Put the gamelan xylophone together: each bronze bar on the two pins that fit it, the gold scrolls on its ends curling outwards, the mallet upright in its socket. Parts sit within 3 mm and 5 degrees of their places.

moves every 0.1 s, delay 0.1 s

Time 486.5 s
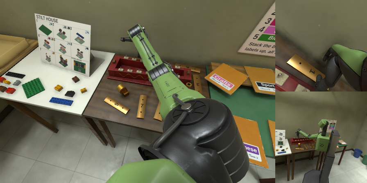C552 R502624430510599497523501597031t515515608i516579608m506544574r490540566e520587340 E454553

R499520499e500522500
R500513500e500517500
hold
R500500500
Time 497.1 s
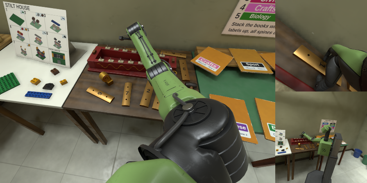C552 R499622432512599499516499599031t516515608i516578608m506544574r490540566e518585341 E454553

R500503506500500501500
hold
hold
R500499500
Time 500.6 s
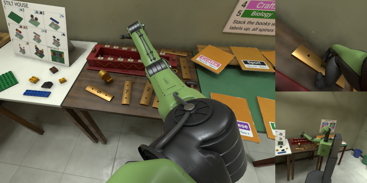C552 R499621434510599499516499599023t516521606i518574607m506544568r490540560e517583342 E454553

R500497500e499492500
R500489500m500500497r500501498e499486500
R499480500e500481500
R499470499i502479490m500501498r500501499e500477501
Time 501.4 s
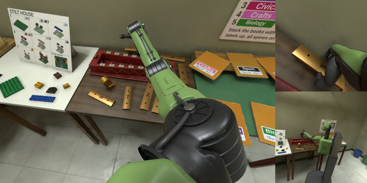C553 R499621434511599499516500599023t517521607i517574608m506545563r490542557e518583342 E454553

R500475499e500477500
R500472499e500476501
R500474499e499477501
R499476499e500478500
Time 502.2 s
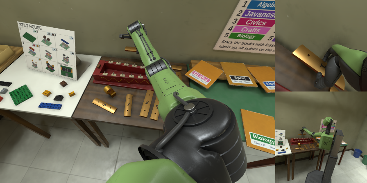C553 R499621434511599498516500599023t518521607i517573608m506545563r490543556e517583341 E454553

R500474499e499476501
R500475499e499476501
R499475499e499477500
R499478499e499478500
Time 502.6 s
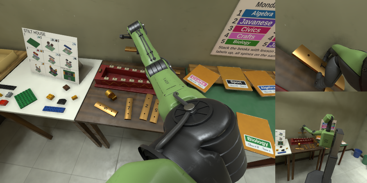C553 R500621434511599498516500599023t518521607i517573608m506545563r490543556e518583341 E454553

R500484499e499483500
R500490499e500491500
hold
hold
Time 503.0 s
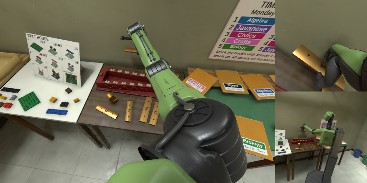C553 R500623434511599498516500599023t518521607i517573608m506545563r490543556e517584341 E454553

R500499495504498498500
R502503489508496496500
R504508483511494496500
R505509479513491496500
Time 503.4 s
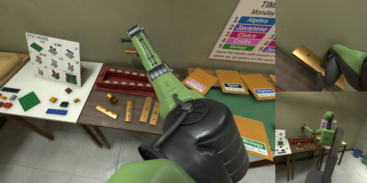C553 R500624432513599504513494599023t518521607i517573608m506545563r490543556e521589338 E454553

R505510475514489496500
R506509474514488498500
R507507473513487499500
R508506473512486499500
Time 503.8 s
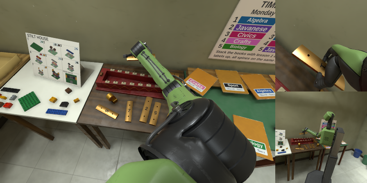C553 R503630423517595526497474596024t518521607i517573608m506545563r490543556e540601327 E454553

R508505473510485500500t500522491
R508505473508484500500
R509504473506483500500
R509503474503482500500
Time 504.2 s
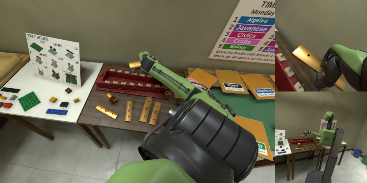C553 R507633413510589544477459588024t518520608i517573608m506545563r490543556e562599318 E454553

R508502475501482500500
R508501477498482499500
R507500479496483498500
R506499483494484496500
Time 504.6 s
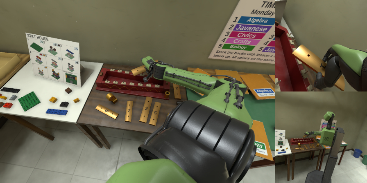C553 R510634404498588547454458578024t518520608i517573608m506545563r490543556e579582318 E454553

R504498485493484495500
R502499488492484495500
R500500489491485494500
R499500491491486493500t499522491i504480491
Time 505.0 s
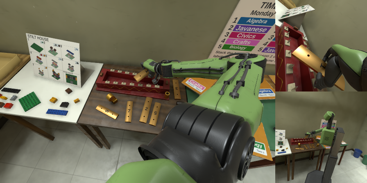C553 R512636397493593537434468568024t518520608i517573608m506545563r490543556e582561325 E454553

R497500492491486493500
R497500493490486493500
R496501492490487493500
R496500493491488493500
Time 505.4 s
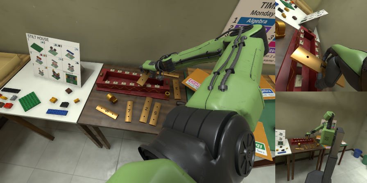C553 R511638393496597522418484555023t515521607i519573608m506545563r490543556e574545333 E454553

R496500494493490494500
R497499496494492495500
hold
R499498500
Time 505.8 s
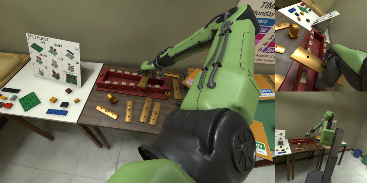C553 R511639389503599511410498543023t515521607i519573608m506545563r490543556e564537339 E454553

R499498500500500500500
Rt503521491
R499498500 B501500501
B509500511
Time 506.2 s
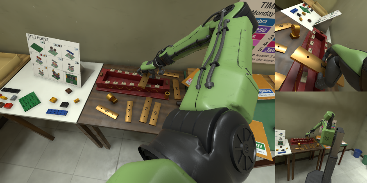C553 R510638389503599510409499542023t515521607i519573608m506545563r490543556e563536340 E454553

B523501528
R494499502 B538501541
B547501546
B549501550
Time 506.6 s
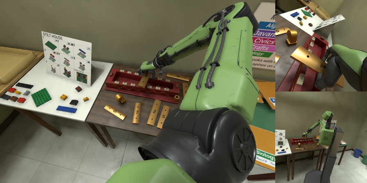C552 R510638390503599510409498542023t516521607i519573608m506545563r490543556e562536341 E454553

R499497499 B544501548
B533500535
B516499516
R504497497t503521491
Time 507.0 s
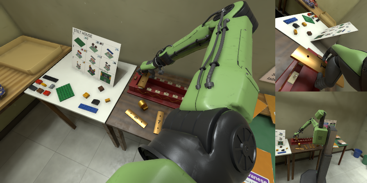C553 R510639389504599509409500542023t516521607i519573609m506545563r490543556e564536339 E454553

hold
hold
hold
hold
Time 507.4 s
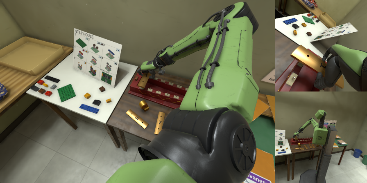C552 R510638390503599510409498542023t517521607i519573609m506545563r490543556e562536340 E454553

hold
hold
R500497499
hold
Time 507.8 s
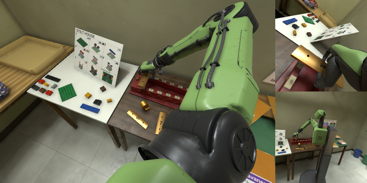C553 R510638389503599510409499542023t517521607i519573609m506545563r490543556e563536340 E454553

R499497499 B500500500
R501498500
R503499501500502499500
R502500502
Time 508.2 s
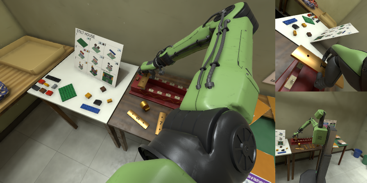C553 R511639389503599510409499542023t517521607i519573609m506545563r490543556e563536340 E454553

hold
R499498500
hold
Rt503522491
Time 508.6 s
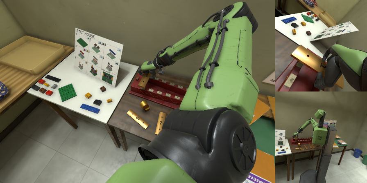C553 R512639390504599509410500544023t517521607i519573609m506545563r490543556e563536340 E454553

R499500500e500504500
R499506500e500510500
R499511500e499514500
R499510500e499513500
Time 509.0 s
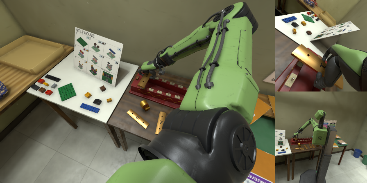C553 R512639390504599510410500543023t518521607i519573609m506545563r490543556e563536340 E454553

R499504500e499507501
Re499502501
hold
hold
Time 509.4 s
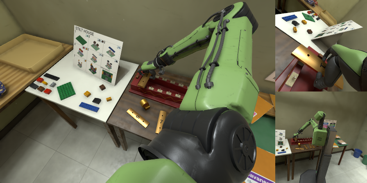C553 R512639390504599510410500544023t518521607i519573609m506545563r490543556e563536340 E454553

hold
R498497500501498499500
R498496501502497499500
hold
hold
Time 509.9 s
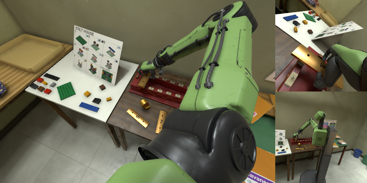C553 R511639390505599511409500541023t518521607i519573609m506545563r490543556e562536340 E454553

hold
R499500499e499503500
R499507499e499510500
R499514500e499516500
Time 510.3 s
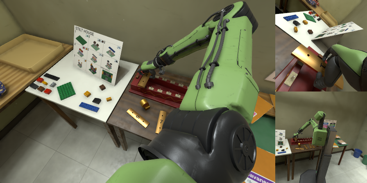C553 R511639390505599511409500541023t518521607i519573609m506545563r490543556e563536340 E454553

R499516501e499519501
R499512501e499515501
Re499508501
hold
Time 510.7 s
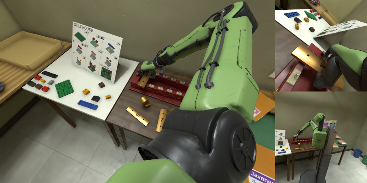C553 R511639390505599511409500541023t518521607i519573609m506545563r490543556e563536340 E454553

R499497499
hold
hold
R499501500t502515495i501485493
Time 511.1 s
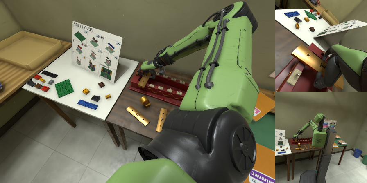C553 R511639390505599511409500541023t518521607i519573609m506545563r490543556e563536340 E454553

Rt500505499i500495499
Rt500499500i500501500
Rt499498500i500503500
Rt499497500i500504500
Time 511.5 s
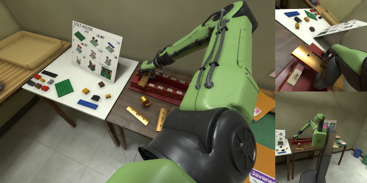C552 R511638391505599511409500541025t518520608i518574609m506545563r490543556e562536340 E454553

Rt499496500i500504500m500500501
Rt499496500i499504500m500499505r500498505
Ri498502500m500498507r500497506
Rt499499500m500499508r500497507
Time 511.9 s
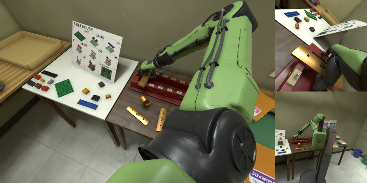C552 R511638391505599511409500541031t517515608i518579609m506545565r490543557e562536340 E454553

Rm500500506r500499506
hold
Rm500500502
hold
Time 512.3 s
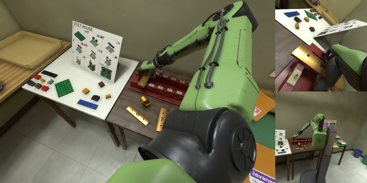C552 R511638391505599511409500541032t516514608i516579609m506544573r490540565e562536340 E454553

R500499500
R500493500e500493500
R500485500e500485500
R500479499e500480500
R500479498e500479500
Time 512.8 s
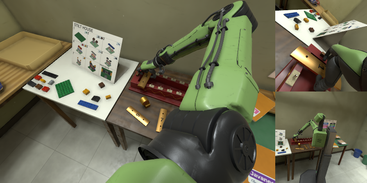C553 R511638391505599511409500541032t516514608i516579609m506543574r490540565e562536340 E454553

R500483499e500483500
R500491500e500491500
R500498500
hold
